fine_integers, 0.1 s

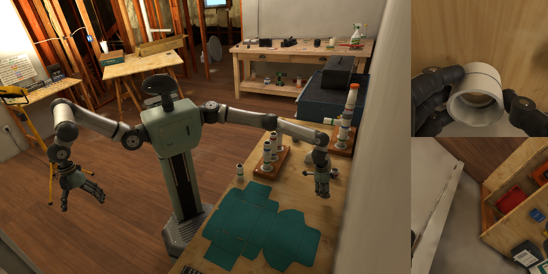R 404 -496 402, 16 -1 -99, 14 99 1, 126, tips 0 -75 145, 23 74 147, 0 74 147, -23 74 147. L 631 603 72, 18 13 -97, -57 82 0, 44, tips 0 28 144, 23 -23 145, 0 -33 147, -23 -26 146. Base. Camera 1257 -235 1102, -79 28 -55, 41 91 -13
40370,-49591,40192,2070,29699,-53,12610,0,-7533,14508,2303,7366,14673,0,7366,14673,-2303,7366,14673,63147,60310,7229,-8782,27895,980,4360,0,2828,14380,2303,-2316,14518,0,-3302,14663,-2303,-2574,14550,0,0,0

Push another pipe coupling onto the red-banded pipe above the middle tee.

40416,-49674,40124,2072,29704,-35,12610,0,-7529,14510,2303,7361,14675,0,7361,14675,-2303,7360,14675,61311,55951,9490,-8827,28462,769,2869,0,564,13604,2303,-1481,14318,0,-1147,14162,-2303,-1348,14247,-10,11,2
